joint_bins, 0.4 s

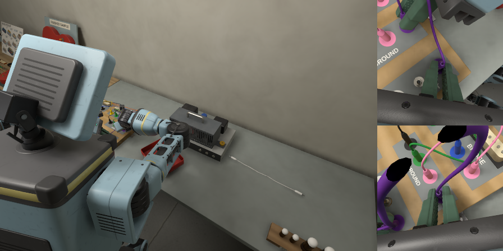R joints 96 15 -93 90 55 -50 36, 547 79 54, 40 47 -79, 75 -66 -1, 9. L joints 98 52 -97 115 79 -45 -6, 462 124 56, 20 -53 -83, -94 -34 -1, 9. Torso joints 457. Base. Camera -177 -467 864, 70 15 -70, 20 -98 -1

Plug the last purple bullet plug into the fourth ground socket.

126 127 127 126 126 130 127 0 125 128 127 127 125 130 127 0 128 128 128 128
